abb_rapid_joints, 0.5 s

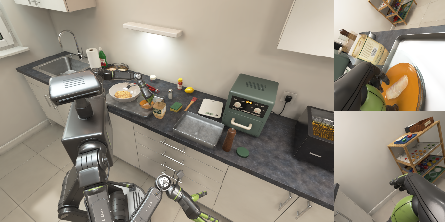R joints 9 60 -20 128 -8 -89 152, 487 -419 110, 90 -4 -43, -4 -100 0, 96, tips 15 -12 123, 21 106 124, 4 106 126, -13 107 121, -27 101 104. L joints 79 96 -92 93 129 -60 -94, 372 479 34, 21 6 -98, -31 95 -1, 28, tips 15 -17 124, 15 -77 125, 7 -43 74, -10 -40 66, -21 -39 59. Torso joints 445. Base. Camera 223 -700 911, 19 75 -63, 97 -24 1
T_ROB_R: MoveAbsJ [9.1,60.2,-19.8,127.9,-8.3,-89.2,152.2], vmax, fine, tool0;
T_ROB_R: g_MoveTo 96.0;
T_ROB_R: Set_thumb [15.3,-12.4,123.0];
T_ROB_R: Set_index [20.9,106.2,124.0];
T_ROB_R: Set_middle [3.9,106.3,125.5];
T_ROB_R: Set_ring [-12.6,106.7,121.5];
T_ROB_R: Set_little [-27.3,101.2,103.9];
T_ROB_L: MoveAbsJ [78.6,95.9,-92.0,93.2,129.3,-59.8,-93.8], vmax, fine, tool0;
T_ROB_L: g_MoveTo 28.4;
T_ROB_L: Set_thumb [14.9,-16.6,124.4];
T_ROB_L: Set_index [14.6,-76.7,125.1];
T_ROB_L: Set_middle [6.6,-43.4,73.8];
T_ROB_L: Set_ring [-10.0,-39.8,66.0];
T_ROB_L: Set_little [-21.1,-39.4,59.3];
Set_torso [445.1];
Set_base [0.0,0.0,0.0];

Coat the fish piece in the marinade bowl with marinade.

T_ROB_R: Set_thumb [15.1,-13.0,123.2];
T_ROB_R: Set_index [20.9,106.4,124.1];
T_ROB_R: Set_middle [3.8,106.5,125.5];
T_ROB_R: Set_ring [-12.5,105.8,121.5];
T_ROB_R: Set_little [-28.2,104.3,102.0];
T_ROB_L: MoveAbsJ [78.3,95.9,-92.4,93.1,129.5,-59.3,-94.3], vmax, fine, tool0;
T_ROB_L: g_MoveTo 29.5;
T_ROB_L: Set_thumb [15.1,-15.5,124.2];
T_ROB_L: Set_index [14.4,-77.1,125.0];
T_ROB_L: Set_middle [6.6,-43.4,73.9];
T_ROB_L: Set_ring [-10.0,-39.7,66.0];
T_ROB_L: Set_little [-21.6,-39.4,59.3];
Set_base [0.0,0.1,0.0];
